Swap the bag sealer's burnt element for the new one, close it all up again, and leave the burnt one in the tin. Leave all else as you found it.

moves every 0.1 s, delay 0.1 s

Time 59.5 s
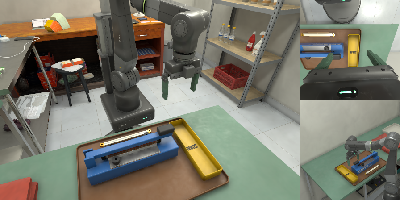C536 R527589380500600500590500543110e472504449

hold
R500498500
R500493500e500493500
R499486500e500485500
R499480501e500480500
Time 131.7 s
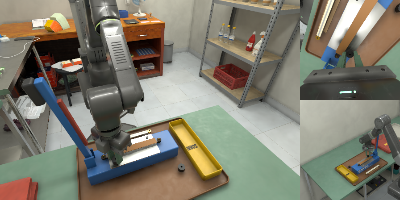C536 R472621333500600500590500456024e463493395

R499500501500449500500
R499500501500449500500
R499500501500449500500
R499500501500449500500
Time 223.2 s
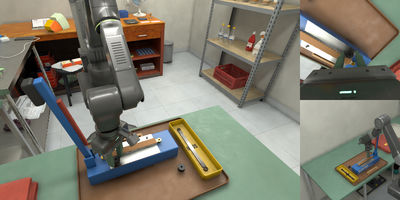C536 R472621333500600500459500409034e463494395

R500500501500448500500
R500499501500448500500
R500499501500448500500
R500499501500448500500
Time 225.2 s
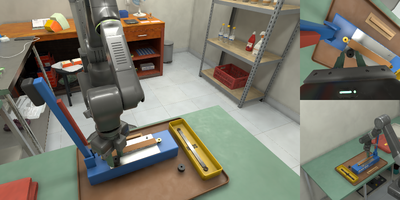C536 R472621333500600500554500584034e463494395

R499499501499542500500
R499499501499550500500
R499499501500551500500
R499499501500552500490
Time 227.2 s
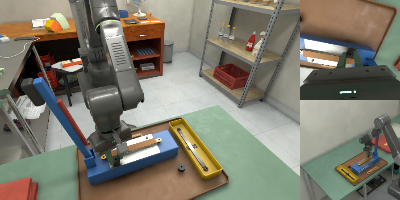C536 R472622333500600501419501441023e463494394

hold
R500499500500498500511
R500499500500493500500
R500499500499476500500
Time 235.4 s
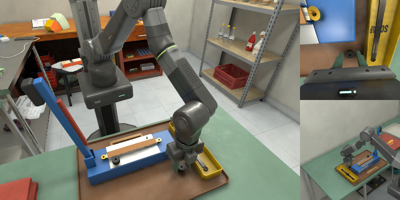C536 R527638336500600500593500538040e496514394

R499499501500500500479
hold
hold
hold
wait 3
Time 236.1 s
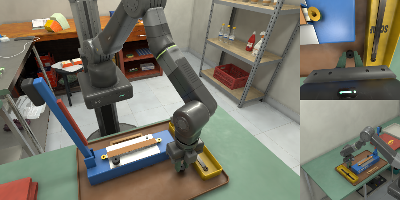C536 R527638336500600500593500538024e496514394

R499499500500500500495
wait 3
R499489501
R500477501
R500463501
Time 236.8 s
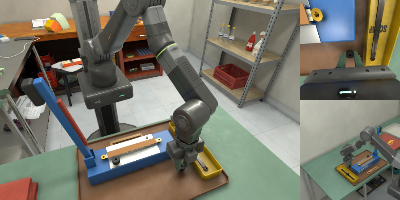C536 R527635336500600500593500538024e495513395

R498457501500499500500
R494459504500492500500
R489468508501482500500
R483480513501470500500
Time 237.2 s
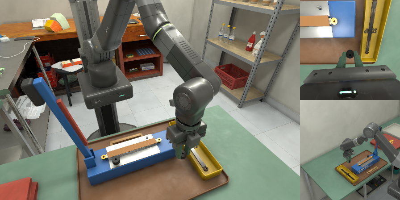C536 R525618337500600500589500546024e490503400

R478490517500460500500
R475496519500455500500
R474498519500453500500
R474500519500453500500
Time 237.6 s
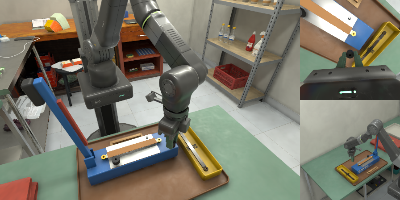C536 R516614344500600500547500588024e484495405

R474500520500453500500
R474499520500453500500
R474499519500454500500
R475500518500456500500
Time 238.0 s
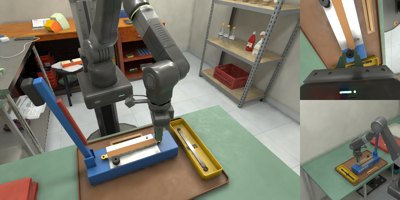C536 R505614353500600500479500598024e478489410

R478501517500459501500
R484505513500470501500
R490510508500482500500
R495508504500491500500
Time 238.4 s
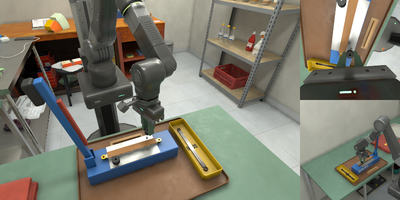C536 R497616359500600500433500574024e474486413

hold
hold
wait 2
R499500500
R499501500
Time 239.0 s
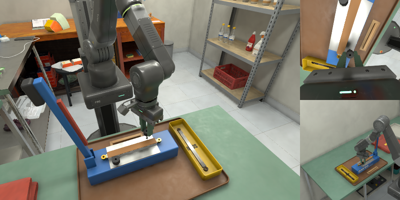C536 R497618359499600500429499571024e475486412

R499502500
R499503501
R499504501
R499504501
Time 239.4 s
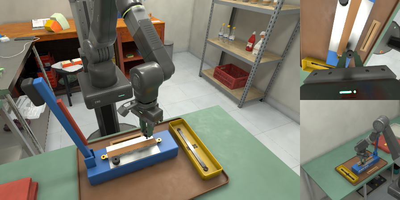C536 R496619359499600500429499571024e475487412

R499504501
R500505501
R500504501
R499501501500500500500
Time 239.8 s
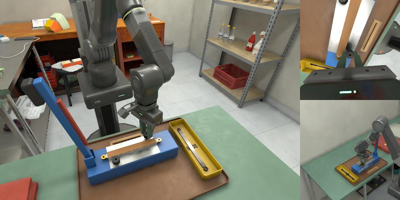C536 R497621359500600500429500571024e476488411

R499499501
hold
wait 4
R499499501500507500500
R499499501500516500500
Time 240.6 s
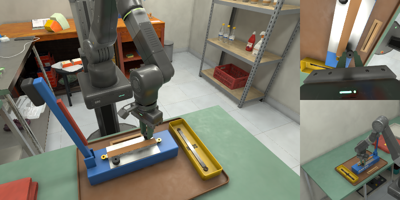C536 R496621359500600500429500571024e476488411

R499499501500532500500
R499499501500546500500
R499500501500552500500
R499500501500554500500
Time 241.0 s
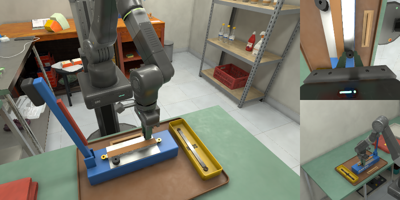C536 R496621359500600500467500594024e476488411

R499500501500555500500
R499500501500554500500
R499500501500554500500
R499500501500554500500
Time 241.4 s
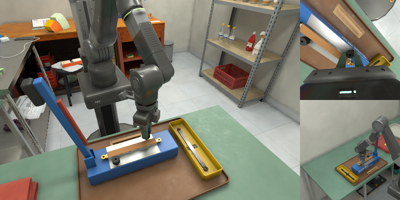C536 R496621359500600500546500589024e476488410

R500500501500554500500
R500500501500555500500
R500500501500555500500
R500500501500554500500
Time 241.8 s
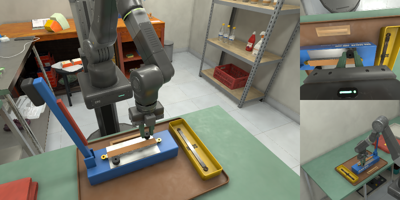C536 R497621359500600500596500527024e476488410

R500500501500554500500
R500500501500554500500
R500500501500554500500
R500500501500554500500
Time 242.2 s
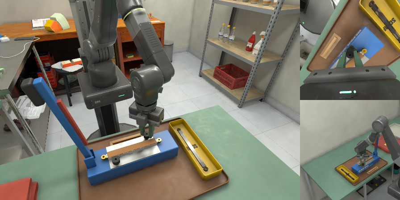C536 R497621359500600500586500449024e476488410

R500500501500555500500
R500501501500555500500
R500501501500554500500
R500501500500554500500
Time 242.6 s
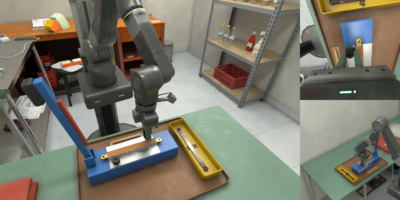C536 R497621359500600500522500402024e476488410

R500501500500555500500
R500501500500551500500
R500501501499532500500
hold
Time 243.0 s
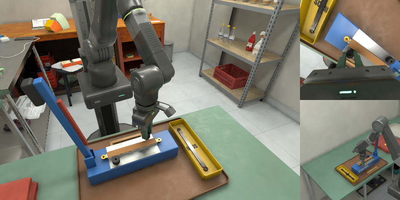C536 R497621359500600501446500416024e476488410

hold
hold
R500499501500500500500
hold
hold
hold
R499499501500500500500
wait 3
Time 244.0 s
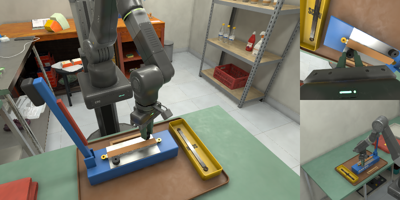C536 R497621359500600500437500422024e476488410

R500500501500498500511
R500501501500492500500
R500501501500474500500
R500500500500456500500
R499499500500448500500
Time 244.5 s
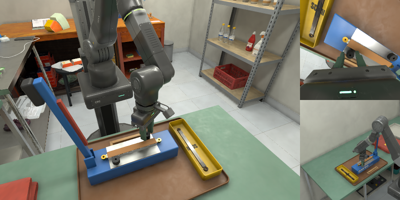C536 R497622359500600500452500412035e476488410

R499499501500446500500
R499499501500446500500
R499499501500446500500
R499499501500446500500
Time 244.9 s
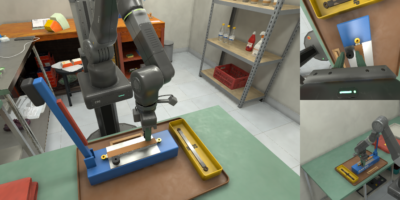C536 R497622359500600500529500404035e476488410

R499499500500446500500
R500499500500446500500
R500499501500446500500
R499499501500446500500
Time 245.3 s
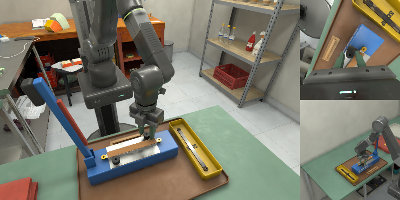C536 R497621359500600500589500455035e476488410

R499499501500446500500
R499499501500446500500
R499499501500446500500
R499499501500446500500
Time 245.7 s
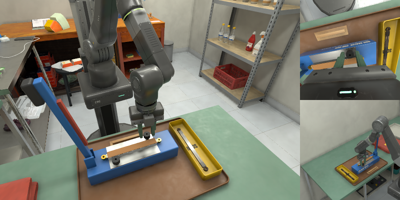C536 R497621359500600500594500534035e476488411

R500499500500446500500
R500499500500446500500
R499500501500446500500
R499500501500446500500
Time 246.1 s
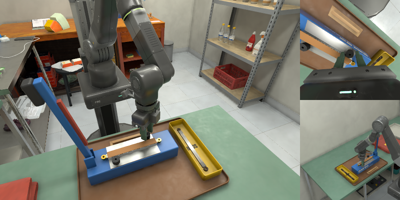C536 R497621359500600500540500591035e476488410

R499499501500446500500
R499499501500446500500
R499499501499446500500
R499499501499446500500
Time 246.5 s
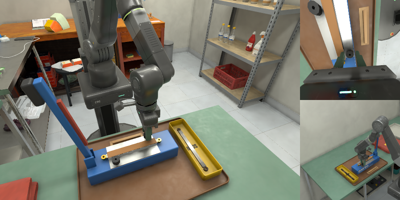C536 R497621359500600501461500592035e476488410

R500499501500446500500
R500499500500446500500
R499499500500446500500
R499499501500446500500
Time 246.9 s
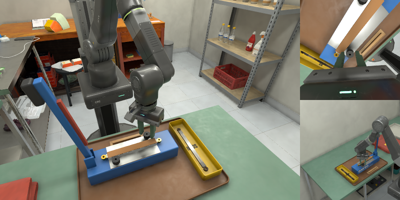C536 R497621359500600500407500536035e476488411

R499499501500450500500
R499499501500469500500
R499499501500489500500
hold
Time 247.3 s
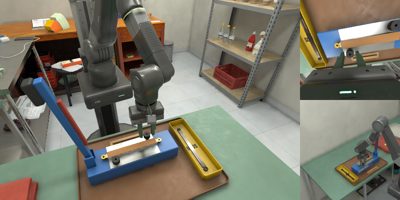C536 R496621360500600500405500470035e476488411

hold
R500500500500502500485
R500500500500507500500
R499499501500525499500
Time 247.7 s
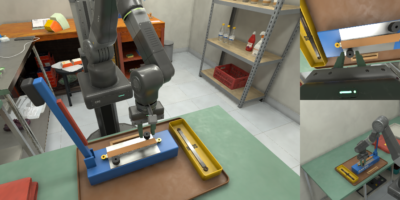C536 R497621359500600500404500471035e476488411

R499499501500543499500
R499499501500552500500
R499499501500554500500
R499499501500554500495
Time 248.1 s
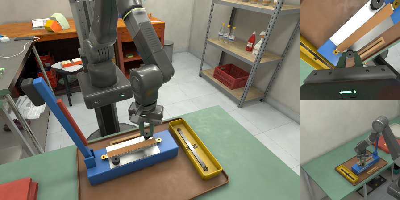C536 R497621359500600500406500533024e476488411

R499499501500554500500
R499499501500554500500
R499499501500554500500
R499499501500554500500
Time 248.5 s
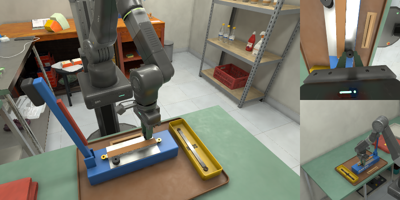C536 R497621359500600500459500591023e476488411

R499499501500554500500
R499499502500554500500
R499499502500555500500
R499499502501555500500
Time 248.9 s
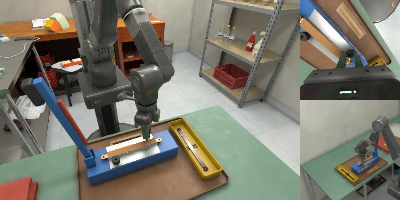C536 R497621359500600500538500593023e476488411

R499499502501554500500
R499499502500554500500
R499499502500554500500
R499499502500554500500
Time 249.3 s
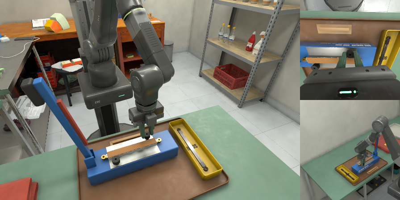C536 R497621359500600499593500536023e476488411

R499499502500554500500
R499500502500554499500
R499500502500554499500
R499500502501554500500
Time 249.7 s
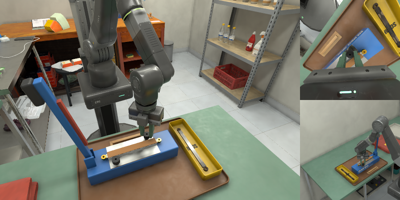C536 R496621359500600499590500457024e476488411

R500500502501554500500
R500500502500554500500
R500500502500554500500
R500500502500554499500
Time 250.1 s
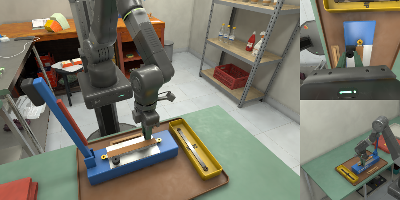C536 R496621359499600500531500405023e476488411

R500500502500554499500
R500500502500554500500
R500500501500551500500
R500500501500532500500
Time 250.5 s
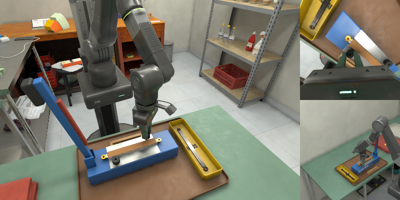C536 R496621359500600500453500412023e476488411

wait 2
R500500501500500500500
hold
R500500501500500500511
R500500501500498500500
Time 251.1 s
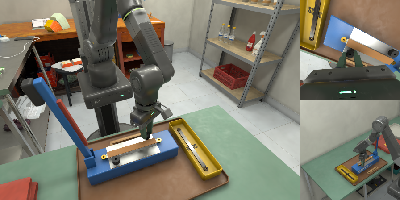C536 R496621359500600500437500422023e476488410

R500500501500493500500
R500500501500475500500
R500500501500456500500
R499499501500448500500
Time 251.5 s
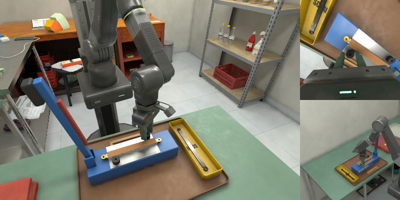C536 R497621359500600500460500409034e476488410

R499499501500446500500
R499499501500446500500
R499499501500446500500
R499499501500446500500
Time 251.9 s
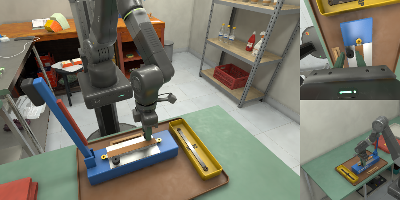C536 R497621360500600500538500408034e476488411

R499499500501446500500
R500499500501446500500
R500500500500446500500
R499500501500446500500
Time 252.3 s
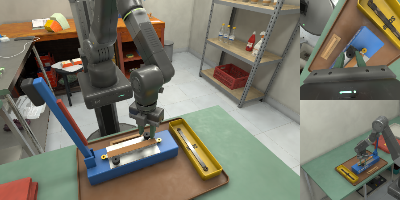C536 R497621359500600500593500464034e476488410

R499499501500446500500
R499499501500446500500
R499499501500446500500
R500499501500446500500
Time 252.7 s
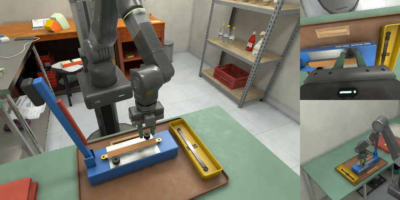C536 R496621360500600500590500543034e476488410

R500499500500446500500
R499500500500446500500
R499500501500446500500
R499499501500446500500
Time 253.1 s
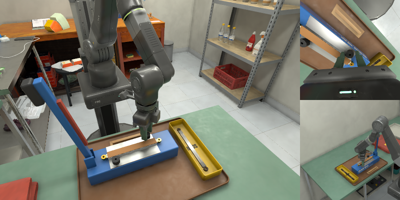C536 R496621359500600500531500595034e476488410

R500499501500446500500
R499500501500446500500
R499500501500446500500
R499499500500446500500
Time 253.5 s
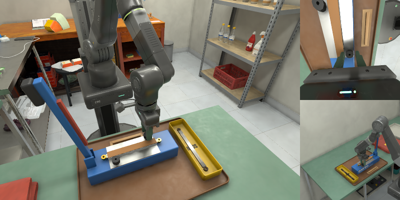C536 R496621360500600500452500588034e476488411

R500499500500446500500
R500499501500446500500
R499499501500446500500
R499499501500446499500
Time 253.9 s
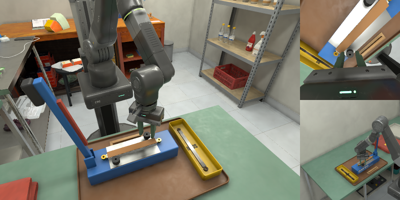C536 R497621360499600500403499526034e476488411

R499500500500450499500
R499500500500469500500
R499499501500489500500
R500499501500498500500
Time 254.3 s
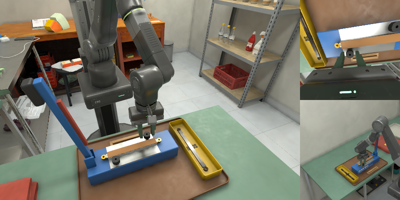C536 R496621359500600500405500469034e476488410

hold
R500500501500501500485
R499499501500502500500
R499499501500507500500
